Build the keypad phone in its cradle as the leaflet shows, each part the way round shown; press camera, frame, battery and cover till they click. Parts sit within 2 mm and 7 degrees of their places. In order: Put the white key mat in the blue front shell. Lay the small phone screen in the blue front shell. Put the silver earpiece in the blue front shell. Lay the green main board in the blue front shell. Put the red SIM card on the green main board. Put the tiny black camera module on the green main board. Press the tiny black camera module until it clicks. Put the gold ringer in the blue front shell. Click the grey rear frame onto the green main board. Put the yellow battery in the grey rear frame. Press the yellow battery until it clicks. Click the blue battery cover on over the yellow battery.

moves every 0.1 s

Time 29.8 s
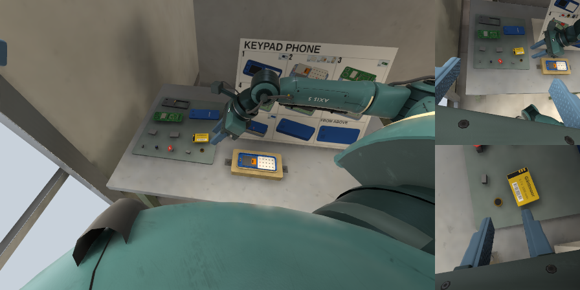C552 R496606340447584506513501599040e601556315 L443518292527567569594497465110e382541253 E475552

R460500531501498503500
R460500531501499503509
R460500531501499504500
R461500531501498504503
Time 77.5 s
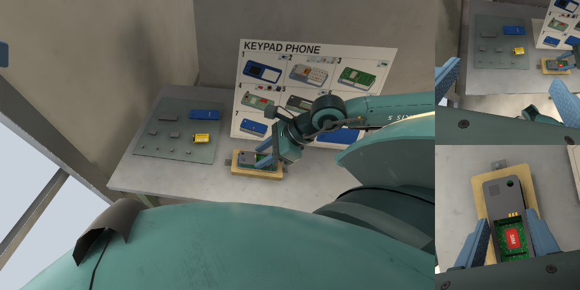C552 R531611322451587507514500599045e622535290 L443518292527567569594497465110e382541253 E475552

R500504499
R500504500
R501504500
R501503500
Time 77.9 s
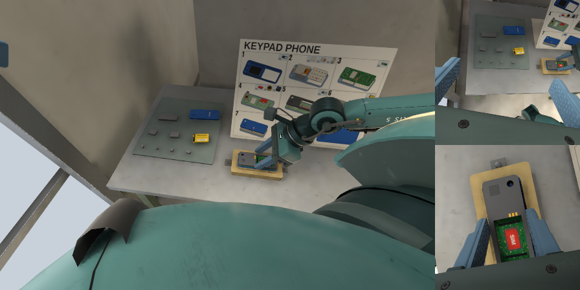C552 R531613322451587507514500599045e622535291 L443518292527567569594497465110e382541253 E475552

R500503500
R500503500
R500503500
R500503500
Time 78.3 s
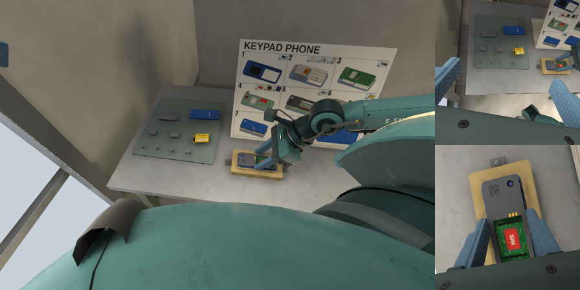C552 R531614322450587507514500599045e622536291 L443518292527567569594497465110e382541253 E475552

hold
hold
R500500500500500500500
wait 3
R500500500500500500514
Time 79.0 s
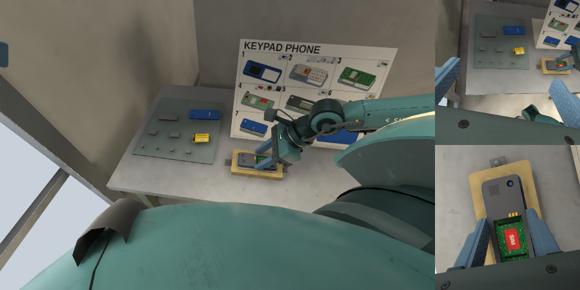C552 R531613322450587507514500599045e622536291 L443518292527567569594497465110e382541253 E475552

R500500500500500500506
hold
hold
hold
hold
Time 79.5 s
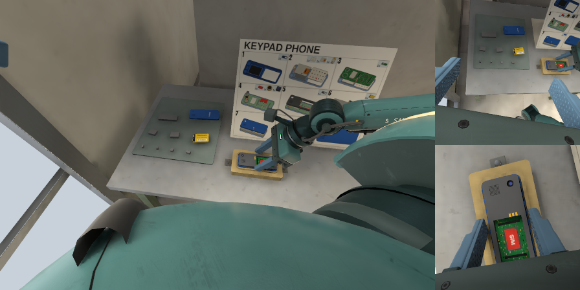C552 R531614322450587507514500599051e622536291 L443518292527567569594497465110e382541253 E475552

R499493501
R495487502500499500503
R483484508500498501500
R470484516500497502493
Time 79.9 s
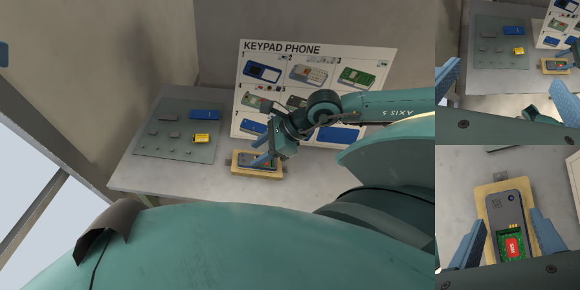C552 R526608324449586506512500599053e621536293 L443518292527567569594498465110e382541253 E475552

R460488522500496502500
R455494525500495502497
R453498526500494503500
R453499526501494504500
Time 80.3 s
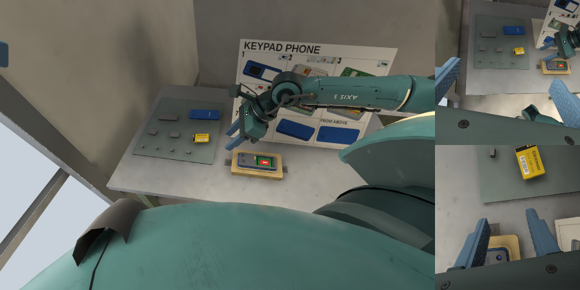C552 R507606335446584502504501600045e609547309 L443518292527567569594498465110e382541253 E475552

R454501525501495503500
R456503524501495502500e462514529
R463506520500497502500
R471508516500498502503
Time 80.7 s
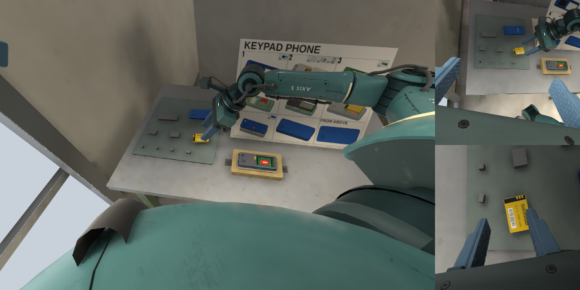C552 R489607344444583498498501600046e593554321 L443518292527567569594497466110e383541253 E475552

R483510510
R493510505501500500496
R498507502
R499504501
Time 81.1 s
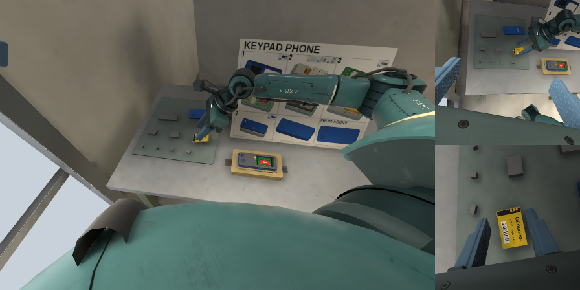C552 R486611347443582498497500600044e588557324 L443518292527567569594497465110e382541253 E475552

hold
hold
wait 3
R501505500
R501509500
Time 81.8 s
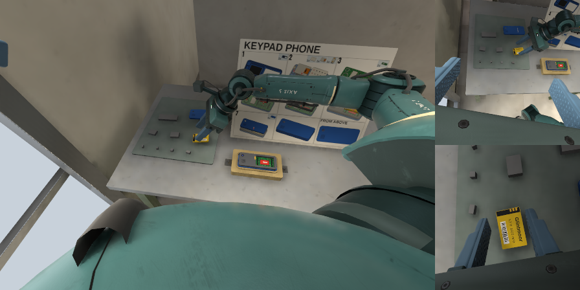C552 R486612347443582499497500600044e588558324 L443518292527567569594497465110e382541253 E475552

R500511500
R500509500
R500506500
R500503500
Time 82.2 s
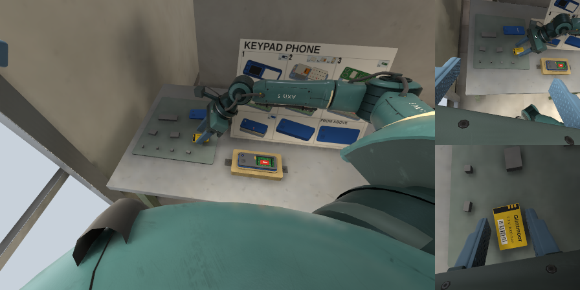C552 R486616347443582499497500600044e588559323 L443518292527567569594497465110e382541253 E475552

R500502500
hold
hold
R500500500500500500487
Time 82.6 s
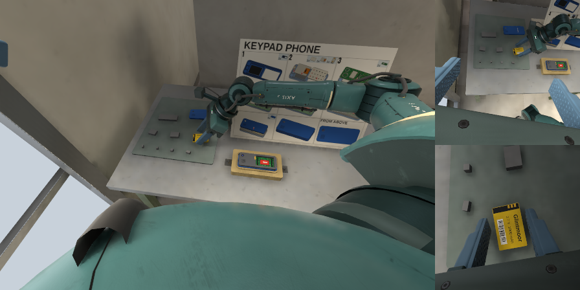C552 R486616347443582499497500600044e588559323 L443518292527567569594497465110e382541253 E475552

hold
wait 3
R500500500500500500497
hold
hold
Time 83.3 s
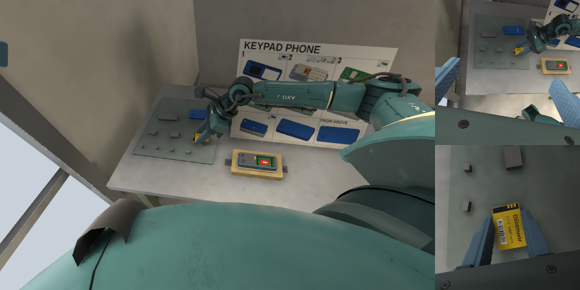C552 R486616347443582499497500600033e588559323 L443518292527567569594497465110e382541253 E475552

R500492500
R502484499
R510477495500501500500
R521476489500503500500
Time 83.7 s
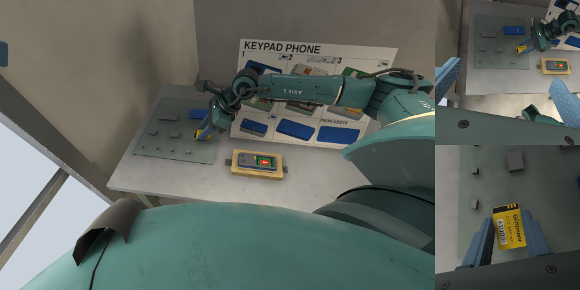C552 R489609345443582499498500600033e590557323 L443518292527567569594497465110e383541253 E475552

R532480483500504500500
R540489479500504500500
R544495477500504500500
R544498477500504500500
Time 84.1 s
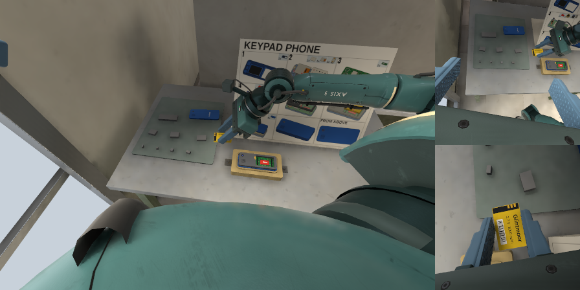C552 R506604336443582504505499600033e606549312 L443518292527567569594497465110e382541253 E475552

R544500477499504500500
R544501478499504500500
R543502478500504500500
R540504479500504500500
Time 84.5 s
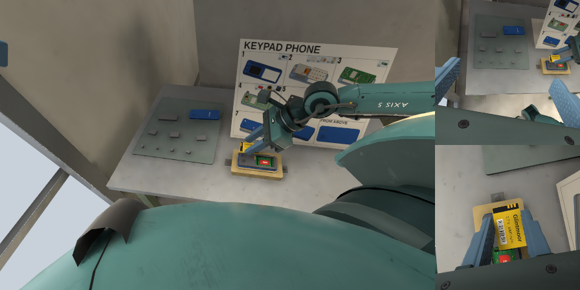C552 R525605326443582507512499599033e620537294 L443518292527567569594497465110e382541253 E475552

R534507483
R527509487500501500500
R516510492
R507509496
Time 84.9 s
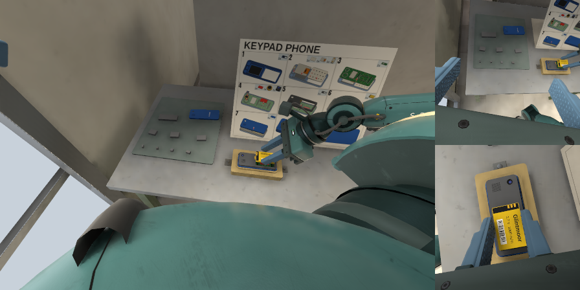C552 R535608321443582508513500599033e625529284 L443518292527567569594497465110e382541253 E475552

R503507499499500499500
R501504500
hold
hold
R500500500
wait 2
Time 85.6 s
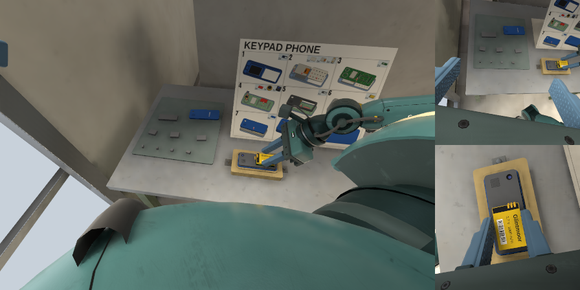C552 R535610321444582507513500599033e624529284 L443518292527567569594497465110e382541253 E475552

R500502500
R500504499501501500500
R500504499
R500503499
